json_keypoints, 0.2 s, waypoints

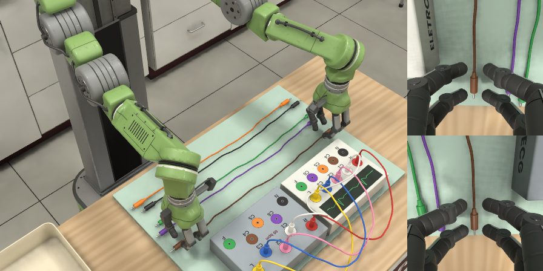R 630 -254 50, 0 2 -100, 100 -1 0, 17, tips 18 -16 146, 18 16 146, -18 16 147, -18 -16 147. L 633 239 52, 0 -2 -100, -100 1 0, 17, tips 18 16 146, 18 -17 147, -18 -17 146, -18 17 146. Base. Camera 1128 -628 1082, -50 44 -75, 67 75 -1
{"right": {"points": [629.4, -255.9, 170.2, 611.5, -253.5, 50.2, 648.3, -253.8, 50.3], "thumb": [18.1, -16.3, 146.2], "index": [18.4, 16.5, 146.4], "middle": [-18.4, 16.5, 146.7], "ring": [-18.4, -16.5, 146.5]}, "left": {"points": [633.0, 240.8, 171.5, 614.1, 238.9, 51.6, 651.4, 238.6, 51.5], "thumb": [18.4, 16.3, 146.2], "index": [18.4, -17.1, 146.9], "middle": [-18.4, -16.9, 146.4], "ring": [-18.4, 16.8, 146.5]}, "base": [0.0, 0.0, 0.000]}

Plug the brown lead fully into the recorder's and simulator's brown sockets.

{"right": {"points": [629.5, -255.6, 171.1, 611.6, -253.2, 51.0, 648.3, -253.5, 51.2], "index": [18.4, 16.8, 146.5], "middle": [-18.4, 16.4, 146.8], "ring": [-18.4, -16.2, 146.4]}, "left": {"points": [632.9, 240.9, 172.4, 613.5, 238.9, 52.5, 652.0, 238.6, 52.4], "thumb": [18.4, 16.1, 146.1], "index": [18.4, -17.0, 147.0], "middle": [-18.4, -16.7, 146.4], "ring": [-18.4, 17.3, 146.5]}, "base": [0.4, -0.3, 0.000]}
